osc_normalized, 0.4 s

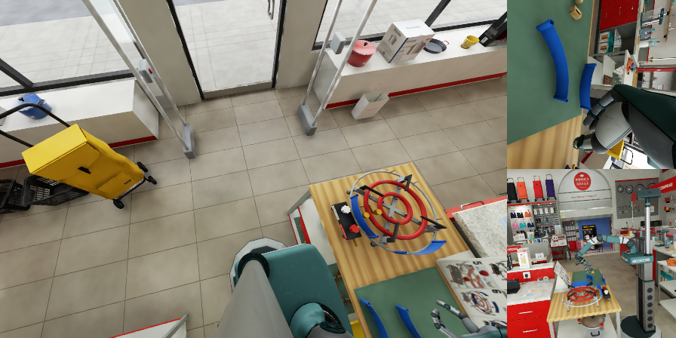R 528 -114 161, -18 62 -77, -84 -50 -21, 16, tips 15 11 124, 20 42 115, 5 43 114. Base. Head 77 66. Camera -47 231 921, 9 40 -91, 98 -22 0

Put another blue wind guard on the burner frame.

[-0.169, -0.619, -0.074, 0.018, 0.005, -0.331, 0.66, 0.000, 0.000, 0.000, 0.000, 0.000, 0.000, 0.000, 0.000, 0.000, 0.000, 0.000, 0.000, 0.000, 0.000]
